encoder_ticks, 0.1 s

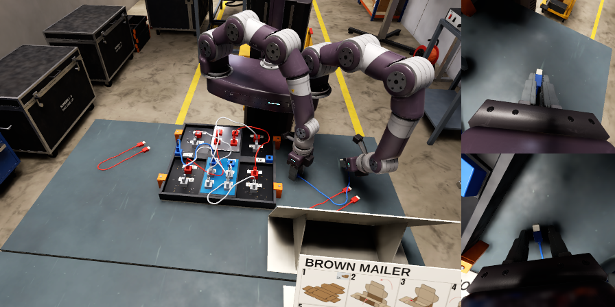R joints -66 55 28 74 0 23 0, 236 206 12, 0 0 -100, -91 42 0, 41. L joints 50 60 17 101 -19 47 0, 148 375 45, -61 -36 -71, -51 86 1, 14. Torso joints 770. Base. Camera 1031 226 837, -68 -25 -69, -34 94 0
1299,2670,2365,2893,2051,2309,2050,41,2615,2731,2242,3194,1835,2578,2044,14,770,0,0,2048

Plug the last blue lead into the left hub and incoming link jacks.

1298,2671,2364,2891,2052,2311,2050,1,2615,2731,2242,3193,1835,2578,2044,0,770,0,0,2048
